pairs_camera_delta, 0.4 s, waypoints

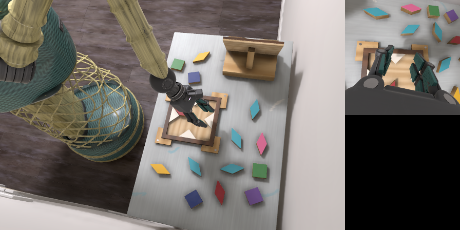R 114 4 1070, 63 51 59, -44 86 -27, 53. Camera 1077, -17 -37 -91

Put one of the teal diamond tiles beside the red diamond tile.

position x=+116 y=+63 z=-36 rotation rx=+3.0 ry=+8.7 rz=+19.5
